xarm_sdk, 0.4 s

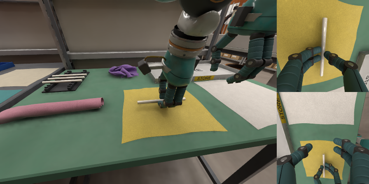R 418 -283 109, 9 0 -100, -100 -1 -9, 50, tips 0 -34 145, 12 33 147, -12 34 147. L 424 -124 31, 30 0 -95, 95 -2 30, 4, tips 0 11 145, 12 -11 146, -12 -11 146. Base. Head -9 31. Camera 197 -13 201, 84 -13 -52, -15 -99 0
right.set_servo_cartesian([417.6, -283.4, 109.2, -174.8, 0.1, -89.4])
right.set_gripper_position(338)
right.move_thumb(0.0, -33.9, 145.4)
right.move_index(11.5, 33.1, 146.8)
right.move_middle(-11.5, 33.6, 147.0)
left.set_servo_cartesian([424.3, -123.6, 30.7, 162.6, -0.5, 89.2])
left.set_gripper_position(30)
left.move_thumb(0.0, 10.5, 145.1)
left.move_index(11.5, -11.0, 146.4)
left.move_middle(-11.5, -11.0, 146.3)
base.move(0.0, 0.0, 0.0)
head.move(-8.5, 31.4)

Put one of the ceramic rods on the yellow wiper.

right.set_servo_cartesian([417.5, -283.3, 109.3, -174.8, 0.1, -89.4])
right.move_thumb(0.0, -34.2, 145.4)
right.move_index(11.5, 32.8, 146.8)
right.move_middle(-11.5, 33.9, 146.4)
left.set_servo_cartesian([424.0, -126.5, 23.1, 162.6, -0.4, 89.2])
left.set_gripper_position(0)
left.move_thumb(0.0, 2.4, 141.8)
left.move_index(11.5, -3.1, 143.1)
left.move_middle(-11.5, -4.2, 143.2)
base.move(0.0, 0.1, 0.0)
